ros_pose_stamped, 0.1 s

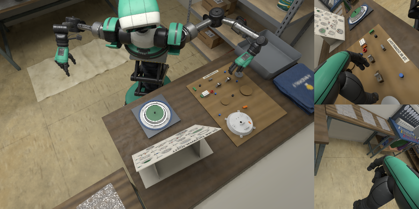R 398 -382 1013, 0 0 -100, 100 1 0, 55, tips 15 -1 125, 15 94 125, 6 43 74, -10 40 66, -22 39 60. L 167 612 905, 1 -1 -100, -67 74 -1, 65, tips 15 -6 124, 24 -86 125, 7 -86 125, -10 -40 66, -21 -40 59. Base. Camera 1045 279 1870, -49 -11 -87, -17 98 -3
right_pose: {position: {x: 0.3975, y: -0.3822, z: 1.0134}, orientation: {x: 0.705, y: 0.710, z: 0.001, w: 0.000}}
right_gripper: {position: 0.0549}
right_thumb: {thumb_x: 0.0150, thumb_y: -0.0010, thumb_z: 0.1245}
right_index: {index_x: 0.0148, index_y: 0.0944, index_z: 0.1251}
right_middle: {middle_x: 0.0061, middle_y: 0.0434, middle_z: 0.0745}
right_ring: {ring_x: -0.0097, ring_y: 0.0404, ring_z: 0.0660}
right_little: {little_x: -0.0216, little_y: 0.0392, little_z: 0.0600}
left_pose: {position: {x: 0.1666, y: 0.6119, z: 0.9054}, orientation: {x: -0.361, y: 0.932, z: -0.006, w: 0.005}}
left_gripper: {position: 0.0649}
left_thumb: {thumb_x: 0.0152, thumb_y: -0.0065, thumb_z: 0.1242}
left_index: {index_x: 0.0239, index_y: -0.0863, index_z: 0.1255}
left_middle: {middle_x: 0.0066, middle_y: -0.0865, middle_z: 0.1254}
left_ring: {ring_x: -0.0096, ring_y: -0.0405, ring_z: 0.0657}
left_little: {little_x: -0.0215, little_y: -0.0396, little_z: 0.0593}
base: {forward: 0.0000, left: 0.0000, turn_left: 0.000}

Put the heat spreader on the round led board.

right_pose: {position: {x: 0.3977, y: -0.3821, z: 1.0134}, orientation: {x: 0.705, y: 0.710, z: 0.001, w: 0.001}}
right_gripper: {position: 0.0545}
right_thumb: {thumb_x: 0.0151, thumb_y: -0.0009, thumb_z: 0.1245}
right_index: {index_x: 0.0146, index_y: 0.0942, index_z: 0.1259}
right_middle: {middle_x: 0.0061, middle_y: 0.0434, middle_z: 0.0746}
right_ring: {ring_x: -0.0097, ring_y: 0.0404, ring_z: 0.0665}
right_little: {little_x: -0.0214, little_y: 0.0392, little_z: 0.0601}
left_pose: {position: {x: 0.1356, y: 0.6521, z: 0.8841}, orientation: {x: -0.349, y: 0.937, z: -0.002, w: 0.004}}
left_thumb: {thumb_x: 0.0152, thumb_y: -0.0064, thumb_z: 0.1242}
left_index: {index_x: 0.0239, index_y: -0.0865, index_z: 0.1255}
left_middle: {middle_x: 0.0066, middle_y: -0.0866, middle_z: 0.1254}
left_ring: {ring_x: -0.0096, ring_y: -0.0406, ring_z: 0.0657}
left_little: {little_x: -0.0210, little_y: -0.0396, little_z: 0.0589}
base: {forward: 0.0001, left: -0.0002, turn_left: 0.000}
